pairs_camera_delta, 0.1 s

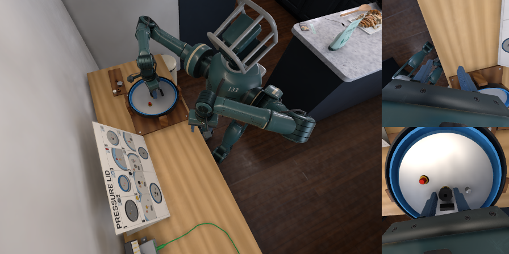R -201 -179 970, -3 47 88, -51 -76 39, 40. L 45 14 796, -3 47 88, -99 -12 3, 60. Base. Camera 901, 3 -47 -88

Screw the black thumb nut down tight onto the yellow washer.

R: position x=+0 y=+0 z=+0 rotation rx=+0.7 ry=-11.6 rz=-21.7 | L: position x=+0 y=+0 z=+0 rotation rx=+0.1 ry=+0.0 rz=+0.0 | base forward=+0 left=+0 turn_left=+0.0
